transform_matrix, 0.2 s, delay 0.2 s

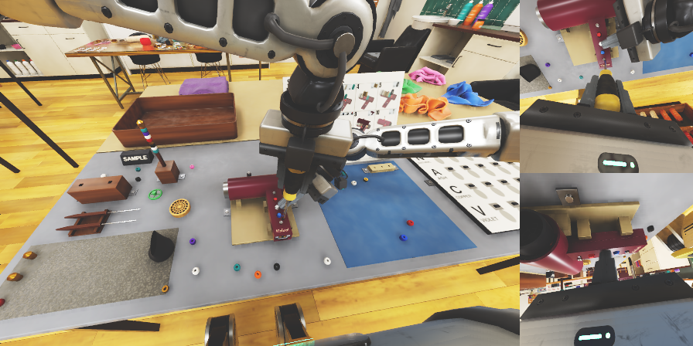R 355 -106 74, -18 69 -70, -97 -25 0, 0. L 306 -95 219, 0 0 -100, -41 -91 0, 29. Base. Head -8 47. Camera 119 -11 455, 68 -9 -73, -13 -99 0
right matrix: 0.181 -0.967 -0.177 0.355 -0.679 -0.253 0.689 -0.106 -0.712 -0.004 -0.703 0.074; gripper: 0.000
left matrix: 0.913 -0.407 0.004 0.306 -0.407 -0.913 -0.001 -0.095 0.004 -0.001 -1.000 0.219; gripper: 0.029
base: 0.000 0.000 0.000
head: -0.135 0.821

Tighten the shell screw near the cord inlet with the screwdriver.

right matrix: 0.181 -0.967 -0.180 0.355 -0.683 -0.255 0.685 -0.106 -0.708 -0.002 -0.706 0.071
left matrix: 0.863 0.506 0.002 0.313 0.506 -0.863 0.002 -0.096 0.003 -0.001 -1.000 0.219; gripper: 0.020
